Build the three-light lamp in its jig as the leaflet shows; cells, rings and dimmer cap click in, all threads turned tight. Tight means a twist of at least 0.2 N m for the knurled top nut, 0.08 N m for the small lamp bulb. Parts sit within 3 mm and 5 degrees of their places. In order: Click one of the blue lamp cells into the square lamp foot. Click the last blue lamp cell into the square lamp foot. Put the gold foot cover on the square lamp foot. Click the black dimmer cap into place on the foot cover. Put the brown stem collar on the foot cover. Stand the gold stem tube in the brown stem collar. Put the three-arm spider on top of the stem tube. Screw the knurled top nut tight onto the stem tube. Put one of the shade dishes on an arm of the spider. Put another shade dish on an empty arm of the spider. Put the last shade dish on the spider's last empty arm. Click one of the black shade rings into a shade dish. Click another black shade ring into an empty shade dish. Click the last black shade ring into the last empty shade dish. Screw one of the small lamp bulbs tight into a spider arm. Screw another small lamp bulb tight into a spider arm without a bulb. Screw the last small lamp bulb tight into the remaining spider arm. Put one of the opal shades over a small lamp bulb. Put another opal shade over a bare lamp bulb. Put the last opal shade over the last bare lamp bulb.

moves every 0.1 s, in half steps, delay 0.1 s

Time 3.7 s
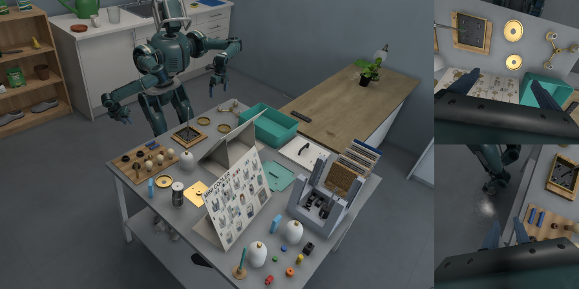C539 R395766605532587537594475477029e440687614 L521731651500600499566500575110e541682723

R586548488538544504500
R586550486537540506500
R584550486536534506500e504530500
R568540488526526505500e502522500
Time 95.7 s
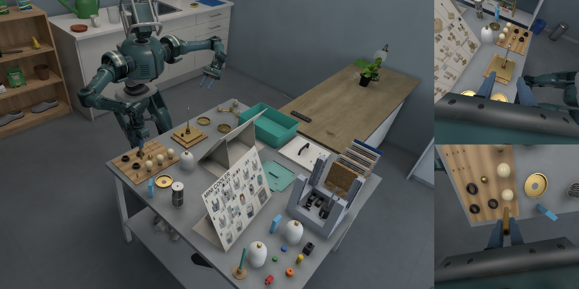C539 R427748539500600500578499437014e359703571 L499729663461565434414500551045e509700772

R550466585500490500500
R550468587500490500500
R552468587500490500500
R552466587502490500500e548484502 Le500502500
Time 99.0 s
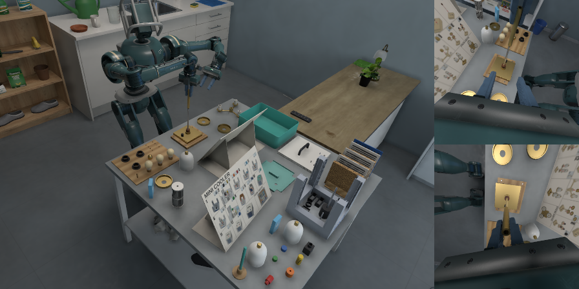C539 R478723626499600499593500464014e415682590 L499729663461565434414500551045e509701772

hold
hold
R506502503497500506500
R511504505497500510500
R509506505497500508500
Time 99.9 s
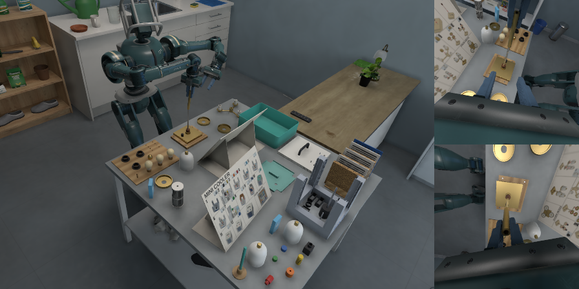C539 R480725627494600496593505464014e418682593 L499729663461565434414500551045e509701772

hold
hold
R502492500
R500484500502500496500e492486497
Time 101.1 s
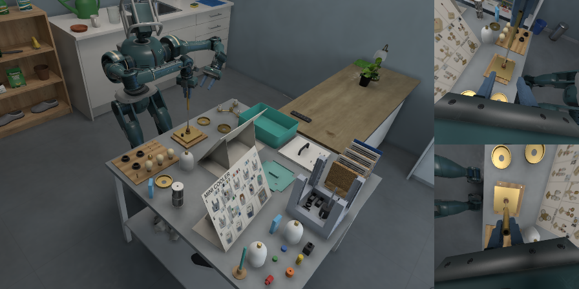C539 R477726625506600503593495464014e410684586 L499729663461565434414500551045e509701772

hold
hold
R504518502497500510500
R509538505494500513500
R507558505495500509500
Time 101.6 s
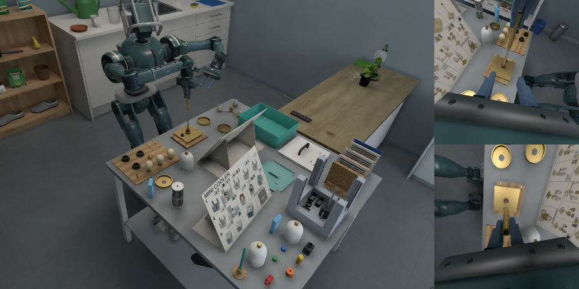C539 R477727626504600503593497464014e412684587 L499729663461565434414500551045e509701772

R502572502
R500580502
R502582502
R502582504e506534501
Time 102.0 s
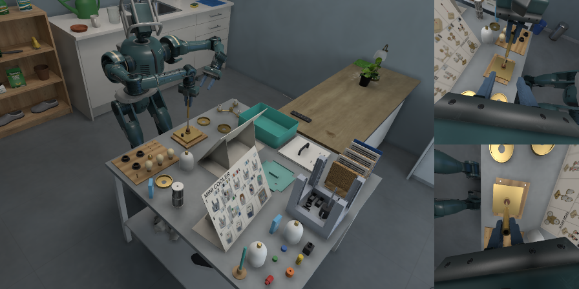C539 R478742626501600500593500464014e414691587 L499729662461565434414500551045e509701772

R500580504500500502500
R500562502
R500542502
R502526504
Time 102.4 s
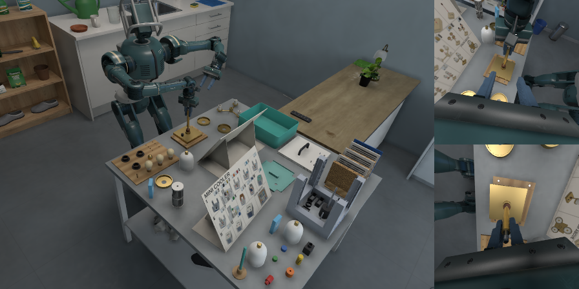C539 R478758626501600500593500464014e414699587 L499729662461565434414500551045e509701772

R502514504
R502508504
hold
hold
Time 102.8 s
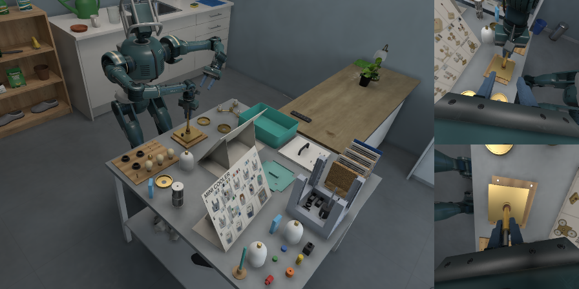C539 R478762626500600500593500464014e415701587 L499729663461565434414500551045e509701772

R500500502500500500531 L514516514504500498497
L531536528509500495500
R500494502 L547552544515500490500e494500515
R500488500 L556564553522500486500e494498513
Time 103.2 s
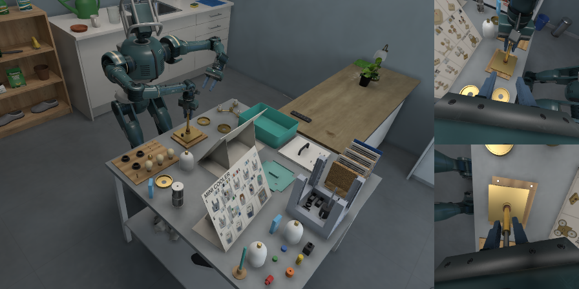C539 R478762626501600500593499464029e414701587 L504734667463569437414500551042e509701773

R500474498 L562570556526500485500e497500508
R500456498 L562572558530500483500e500502502
R497432496 L563570560532500482500
R489418491502502500500 L562568558531500479500
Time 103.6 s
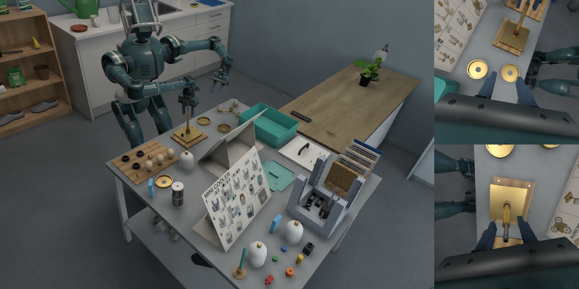C539 R478755626501600500593500464045e414698587 L517749680472584453414500551042e507701775

R472422479515510494500 L562570558533500480500
R455440469530518487500e410494445 L564568558533500480500
R443460457541526481500e381518437 L562566558530500481500
R439472454545530475500e354538440 L561566560530500481500
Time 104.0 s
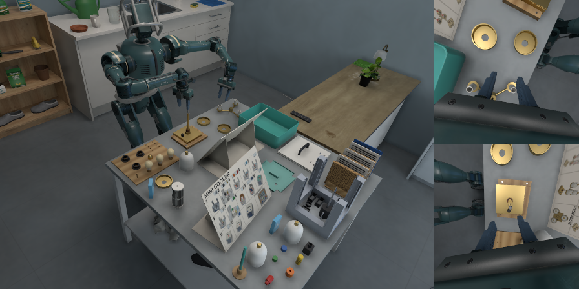C539 R471739620509598515589499455045e403693580 L531765693485596475414500551042e508703774

R437478452548532471500e342544455 L564568558528500483500
R439476451548534469500e334538476 L560564555524500485500
R440474449544532467500 L549552546518500488500
R442474449538528466500 L534536532511500491500
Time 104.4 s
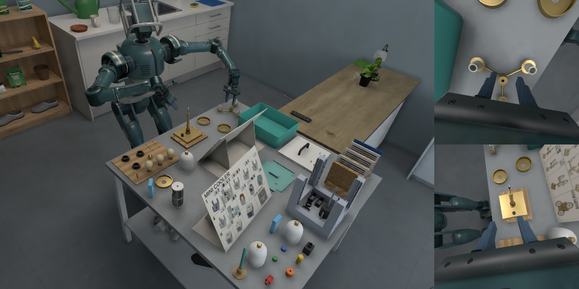C539 R457733609538582542575500434045e369701570 L544780706496600495414499551042e510705771

R453478456527522475500 L520520518507500495500
R464486467516514484500 L511512511504500497500e503496494
R480492482509506491500 L506506503
R489498489504504497500 L504502500
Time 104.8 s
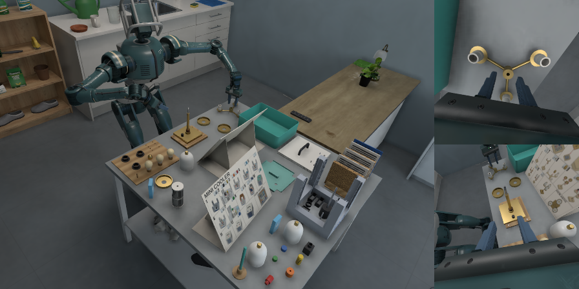C539 R447729601558566549565500424045e342705574 L548783710500600500414500551042e510706770

R495500495
R498500498500500500500
hold
R500500500
hold
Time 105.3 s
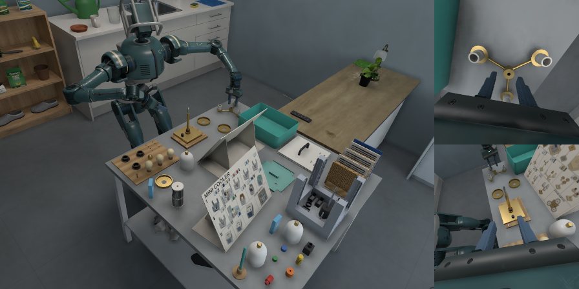C539 R446729600559564549564500423045e340704575 L549783710500600500414500551042e510706769

hold
L498512504
L495526509
L495540511
L497546508
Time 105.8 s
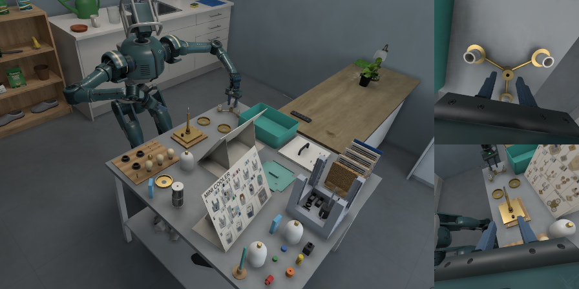C539 R446729600559565549564500423045e340704575 L548787711500600500414500551042e510706770

L498540504
L498528502
L500518500
L500510500
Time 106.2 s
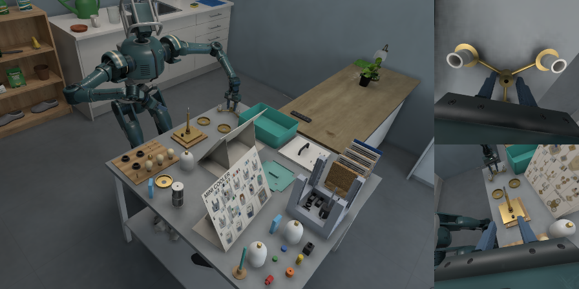C539 R446729600559565549564500423045e340704575 L548795712500600500414500551042e511709769

hold
L500502500
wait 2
L500502500500500500460
L500502500500500500460
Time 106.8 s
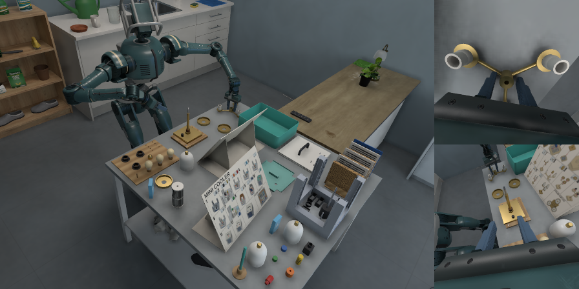C539 R446729600559565549564500423045e340704575 L548796712500600500414500551041e511709768

L498502502502500500463
hold
L500502500
hold
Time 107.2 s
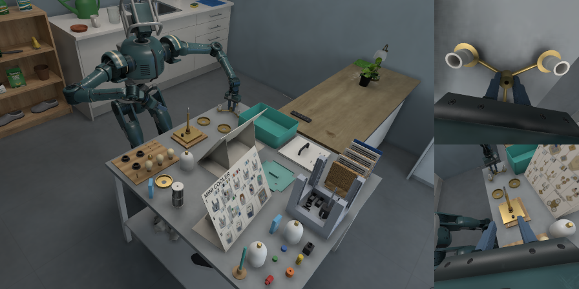C539 R446729600559565549564500423045e340704575 L548796712501600500414500551025e511709768

L500494500
L500482500
L500462498
L500440498
L491424489
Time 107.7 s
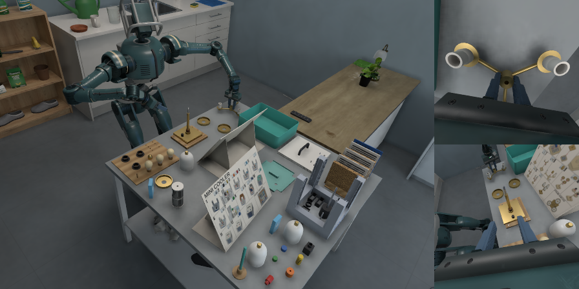C539 R446729600559565549564500423045e340704575 L548790712500600500414500551025e510708769

L477420471
L461428453500498502500
L449442438500496502500e513482479
L444454431500496500500
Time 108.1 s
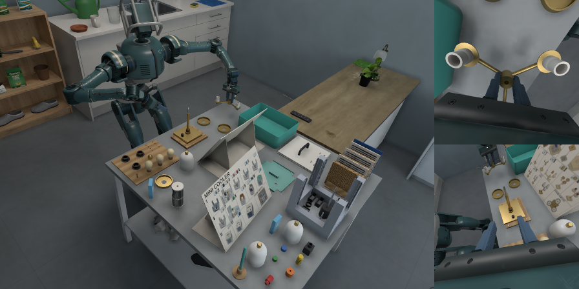C539 R446729600559565549564500423045e340704575 L541774704500600500413500550025e510704771

L442458429500496500500
L440458428500496500500
L442458429500496500500
L442458429500496500500
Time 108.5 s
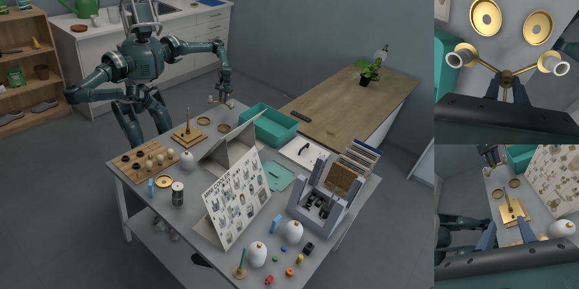C539 R446729600559565549564500423045e340705575 L529765688500600500412500547025e514702762

L442460429500496500500
L442460429500496500500e514478431
L442458429500496500500
L442458429500494500500
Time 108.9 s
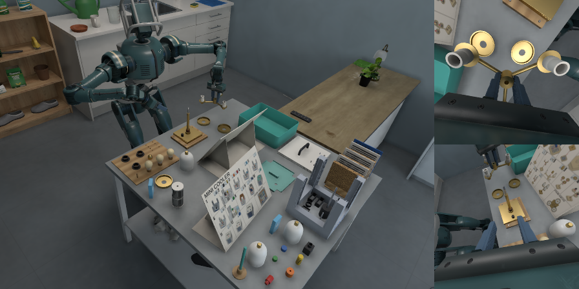C539 R446729600559565549564500423045e340705575 L516756672500600500410500544025e518699748

L442460429
L442458427500496500500
L442458429500496500500
L442458429498496500500
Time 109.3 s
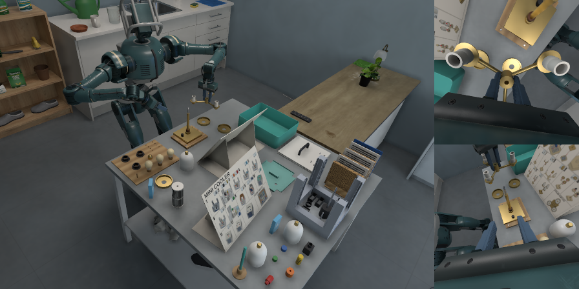C539 R446729600559565549564500423045e340705575 L503747656500600500409500540025e518694731

L442458429498496500500
L442458429500496500500e475470419
L440458428500496500500e469468420
L447466437
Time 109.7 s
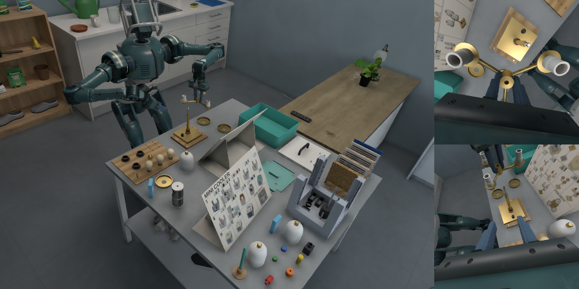C539 R446729600559565549564500423045e340705575 L490738639500600500407500537025e514689712

L461478453500498500500
L477492471
L491504487
L498508498
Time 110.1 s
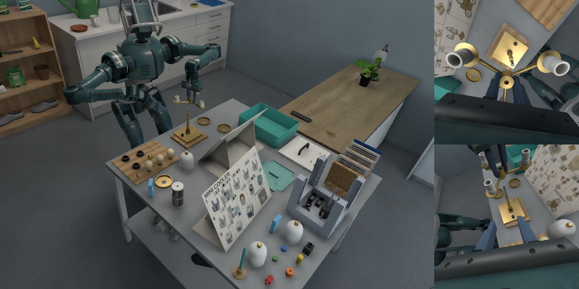C539 R446729600559565549564500423045e340705575 L483734631500600501407500536025e509686700

hold
hold
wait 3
L487504490498498500500
L474512481498496500500
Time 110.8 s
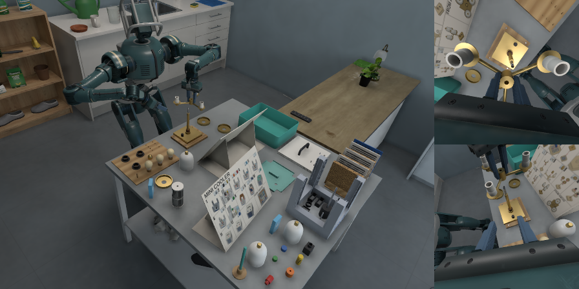C539 R446729600559565549564500423045e340705575 L483735630500600500407500536025e509686700

L478516485500496500500
L489516493
L496514498
L500512500
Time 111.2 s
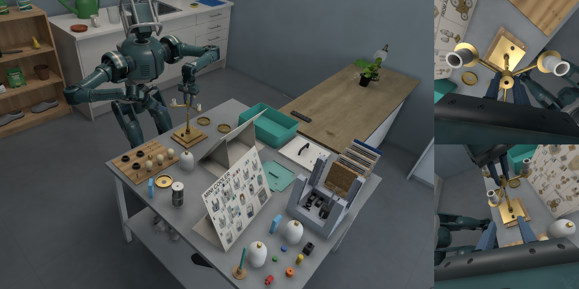C539 R446729600559565549564500423045e340705575 L479738627500600500406500534025e507688696

L500510500
L500510500
L500506500
hold
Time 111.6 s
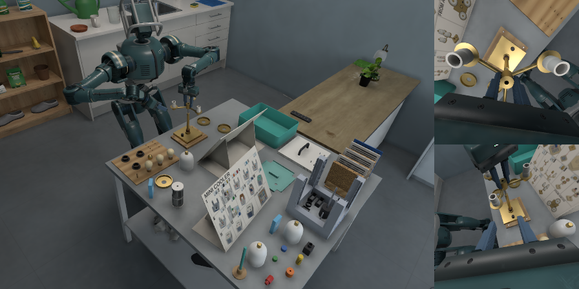C539 R446729600559565549564500423045e340705575 L478742627500600500406500534025e507689696

hold
L502500500502500504500
L504502498503500510500
L502506498
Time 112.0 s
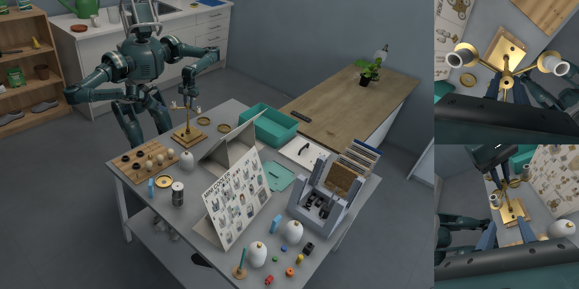C539 R446729600559565549564500423045e340705575 L479742627500600500406500534025e507690696

L502508498
L502510498
L502508498
L502506498
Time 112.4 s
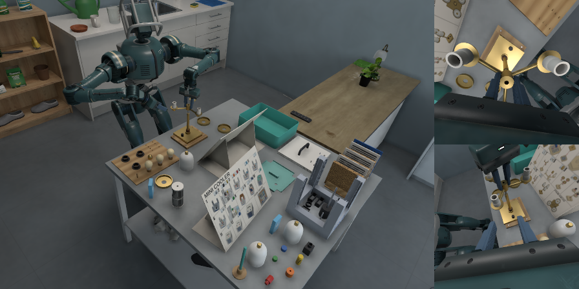C539 R446729600559565549564500423045e340705575 L479744627495600501406495534025e508691696

hold
hold
hold
L500510500497500494500
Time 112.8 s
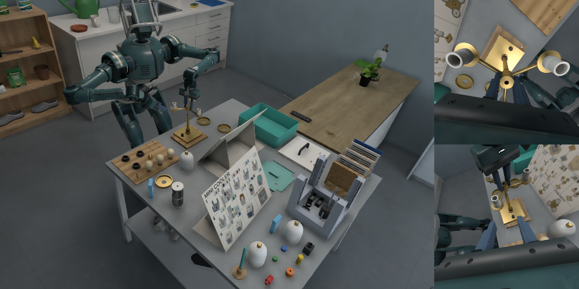C539 R446729600559565549564500423045e340705575 L479745627495600501406495534025e508692696

L498520500495500489500
L498524500
L498522500500500498500
L500516500
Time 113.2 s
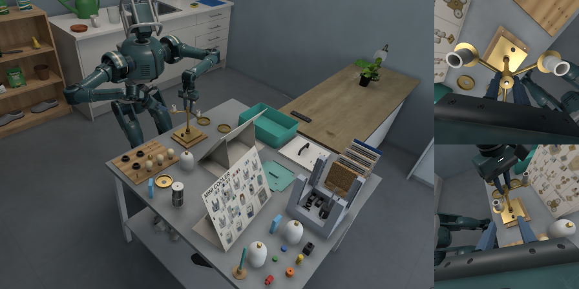C539 R446729600559565549564500423045e340705575 L478749627500600499406500534025e508693696

L500508500
hold
hold
R497516492489490495495 L500502500500500500519
R492532483475476491500 L500500500
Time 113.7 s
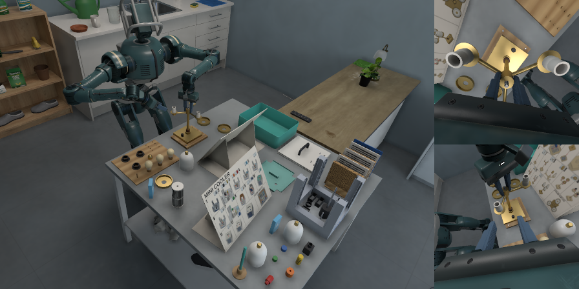C539 R446729600559565549564500423045e340705575 L479751627500600499406500534025e508694696

R487542474463464488500 L500496500
R487548472454456484500 L500488500
R487548474452452484500 L500472500
R487546474453448486500 L503456506498500502500
